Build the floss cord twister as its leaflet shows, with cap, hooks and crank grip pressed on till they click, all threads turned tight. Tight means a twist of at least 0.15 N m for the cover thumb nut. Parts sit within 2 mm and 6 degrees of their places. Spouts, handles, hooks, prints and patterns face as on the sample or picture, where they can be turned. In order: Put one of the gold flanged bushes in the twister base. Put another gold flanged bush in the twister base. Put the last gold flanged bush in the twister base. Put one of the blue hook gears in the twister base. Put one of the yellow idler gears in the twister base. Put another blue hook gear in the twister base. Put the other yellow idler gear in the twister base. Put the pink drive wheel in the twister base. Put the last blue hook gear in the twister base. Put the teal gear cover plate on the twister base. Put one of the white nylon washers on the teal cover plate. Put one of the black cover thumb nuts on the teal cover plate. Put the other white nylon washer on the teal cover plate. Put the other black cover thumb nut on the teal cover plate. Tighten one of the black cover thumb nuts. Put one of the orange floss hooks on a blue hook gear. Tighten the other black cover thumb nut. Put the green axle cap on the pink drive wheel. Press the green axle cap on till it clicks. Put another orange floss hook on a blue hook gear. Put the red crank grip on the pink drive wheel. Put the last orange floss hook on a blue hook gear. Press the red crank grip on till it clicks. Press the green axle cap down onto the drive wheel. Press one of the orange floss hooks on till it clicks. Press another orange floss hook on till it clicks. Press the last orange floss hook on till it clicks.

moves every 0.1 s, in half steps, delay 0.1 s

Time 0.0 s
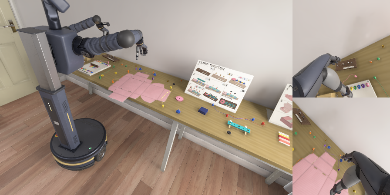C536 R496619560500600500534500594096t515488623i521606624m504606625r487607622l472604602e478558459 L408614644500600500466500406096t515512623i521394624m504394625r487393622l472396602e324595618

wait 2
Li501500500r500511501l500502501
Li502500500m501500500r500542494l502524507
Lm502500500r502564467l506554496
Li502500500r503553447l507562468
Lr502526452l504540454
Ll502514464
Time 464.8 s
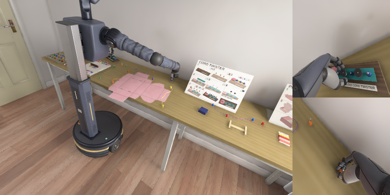C536 R579680576500600500527500596005t515536624i524553626m506557626r490542559l478540554e525599500 L407669692500600500466500406030t515476624i524431625m506430625r490460566l479461559e321618646

Li500510500m500510500
Li500505500m500505500
Lt500496500i500500499m500501500
Lt499498500i500498500m500498500
Lt500490497i499508498m500507497r500500499l500500499
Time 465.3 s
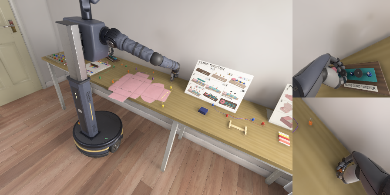C536 R579680576500600500527500596005t515536624i524553626m506557626r490542559l478540554e525599500 L407669692499600500466500406020t515471625i524435625m506436626r490460566l479461559e321618646

Lt502478492i498515496m499514494r500500497l500500498
Lt504467485i497521493m499520491l501500497
L500502500500510500500r500500497
L499508497500534500500t503467485r500500497l501499497
L499512497500554500500t503468485m499516493r500500497
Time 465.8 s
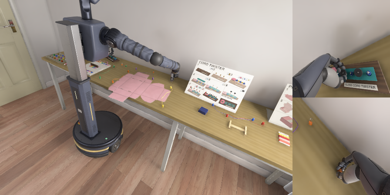C536 R579680576500600500527500596005t515536624i524553626m506557626r490542559l478540554e525599500 L407669692500600500457500410014t517468624i525438625m506439624r490460562l479461556e319616646

L499512497498562499500t501470486i496517493m499515493r500500497l500500498
L498510499498564499500t498473488i496517494m500513494r500500497l500500498
L500510500498566499500t496475490m501512495l500500498
L503508499500556500500t495476490m501510496r500499497l500499498
L503508497500532500500t494477491m501509497
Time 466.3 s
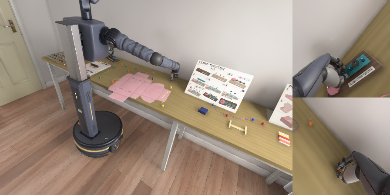C536 R579680576500600500527500596005t515536624i524553626m506557626r490542559l478540554e525599500 L407669693500600501416501446013t522467623i524437626m505442624r490460558l479460553e314609647

Lt492477491i498517494m501508497l500499499
Lt491478491i498516494m501507497r499499499l500499499
Lt490479492i498515495
L501506496t494487496i498509497m500504498r500499500
L501500496t499497500i499501500m500501500r501500500
L500498496t501501500i500499500m500499500l500501501
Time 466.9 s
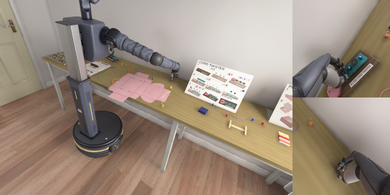C536 R579680576500600500527500596005t515536624i524553626m506557626r490542559l478540554e525599500 L407669693500600501414501449015t521469624i524437626m505441624r490458557l478459551e314609647

L500498496t501502500i500497500m500497500r500501500
Lt500503500i500497500m500496500
Lt498506499i500494499m500492500r500501502l500500501
Lt496505500m500491501r500502503l501501502
Lt495504500i500497500m501491501r500500506l501501505
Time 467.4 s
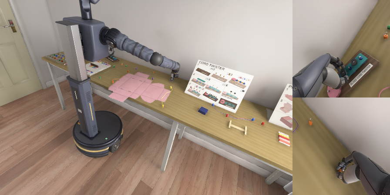C536 R579680576500600500527500596005t515536624i524553626m506557626r490542559l478540554e525599500 L407669692500600500413500450028t521475624i524430625m505433624r491460559l478460553e314609647

Lt495502501m501496501r500500504
Rt500504499i499498500m500498499 Lm501499500l500501503
R500498500t500501500i500499500m500499500 L500498500m500501500r500500502l500500502
R500496500t500499500i500501500m500501500 L500494500t499500500l500500502
R500492500t500498500i500503500m500503500 L500488500r499500502
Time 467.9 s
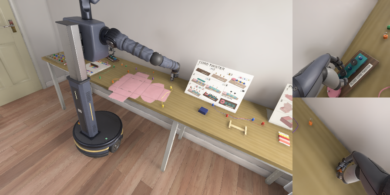C536 R579679576500600500527500596007t515534625i524554626m506558626r490542559l478540554e525599500 L407669692500600500413500450032t516477625i524430626m506429625r491460564l479461558e314608647

R500486500t500496500i500504500m500504500 L503478499500498500500r499500502
R500476500t500494500i500509500m500507500r500500501l500500501 L510466491500494500500l500500501
R501468498500502500500t500492500i500512500m500508500r500500502l500499502 L527460474500490500500
R501464498500510500500l501498503 L557468444500482500500e530510511
R500470500500524500500r500500502l501498503 L581482421500478500500
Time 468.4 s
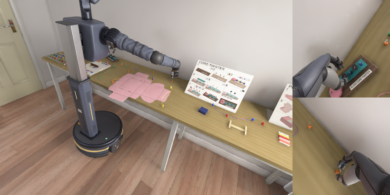C536 R579673576500600500530500595025t515527625i524566626m506567626r490542561l478539555e526595498 L413661686500600500418500443032t515477625i524430626m506430625r490460566l478461560e316608649

R500478500500538500500r500500502 L590496412500478500500
R500488500500548500500r500500502l500500502 L590504412499478502500
R499492502500554500500r500500502 L588508413500478500500
R499492502500556500500r500500502 L587512415500478500500
R499494502500556500500l501501501 L590518414500478500500e609548487
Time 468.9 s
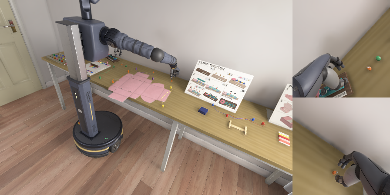C536 R579669576500600499567501574028t515525625i524568626m506568626r490542564l478538558e526589495 L437662664500600500431500427032t515477625i524430626m506430625r490460566l478461560e339622649

R502494501502558501500 L593524411500478500500e615546477
R502496501502560501500r500499501l500500501 L586536417500478500500e609544464
R502496501500560500500l500500501 L572546427500480500500e593542456
R499500502500550500500r500499501 L545544453500484500500e558530464
R497502501500538500500r500499501 L520534480
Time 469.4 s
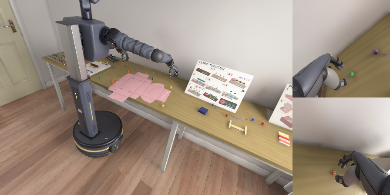C536 R580668576500600500595500532028t515525625i524568626m506568626r490541565l479539560e526593498 L457671644500600500446500416032t515477625i524430626m506430625r490460566l478461560e365633641

R497502501500522500500 L504520495500496500500
hold
hold
hold
R501510498 L499510502
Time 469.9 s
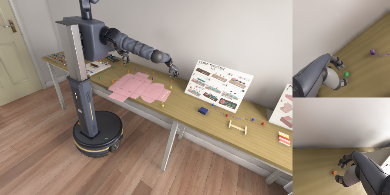C536 R579669576500600500597500523028t515525625i524568626m506568626r490540566l479539560e526594499 L458674643500600500447500415032t515477625i524430626m506430625r490460566l478461560e366634639

R501520496 L499520504
R501526496 L499522502
R501526498 L500518500
R500528500 L501518498
R500526500 L500516500
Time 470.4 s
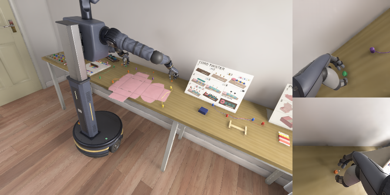C536 R580675576499600500597501523028t515525625i524568626m506568626r490540566l479539560e526597501 L458679644499600500447500415032t515477625i524430626m506430625r490460566l478461560e365635638

R500526500 L500510500
R498524499
R498516499
hold
hold
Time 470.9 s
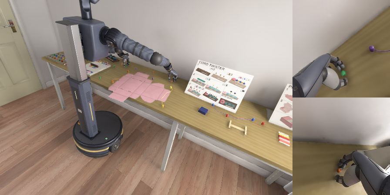C536 R580680576500600500597500523028t515525625i524568626m506568626r490540566l479539560e526599502 L458680644500600500447500415032t515477625i524430626m506430625r490460566l478461560e365636638

Rt500505500i499494500m500495500 Lt500495500i499506500m500504500
Rt500506500i499493500m500494500 Lt500488500i499514500m500512500
Rt500506500i500492500m500494500 Lt500488500m500512500
Rt500505499i500492499m500494499 Lt500495500i500508499m500505500
Rt500505499i500493499m500494499 Lt500498500i500503499m500504500
Rt500505500i500493500m500494500 Lt500496498i500504498m500501499l501500499
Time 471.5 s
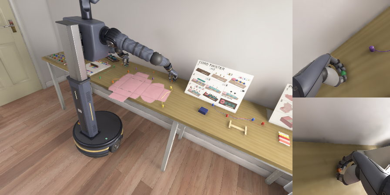C536 R580680576500600500597500523011t515533624i524557625m506559625r490540566l479539560e526599502 L458680644500600500447500415012t515468625i524441626m506440626r490460566l478461560e365636638

Ri500495500m500495500 Lt500493498m500503499r500500497l501500497
Rt500498500i500500499m500495500 Lt500492498i499505499
Rt501501500i499499499m500499500 Lt501493498m500503499
Rt501507498i499495499m500499499r500500499l500500499 Lr500500497l500500498
Rt501509498r500500497l501500497 Ll500499498
